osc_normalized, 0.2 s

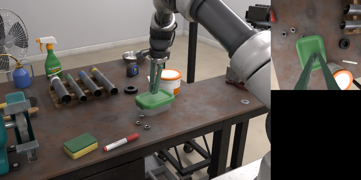R 709 -65 89, 20 2 -98, 97 12 20, 0. Camera -186 434 593, 81 -38 -44, -44 -90 -4

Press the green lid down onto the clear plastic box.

[0.000, 0.000, 0.000, 0.000, 0.000, 0.000, 1.00]
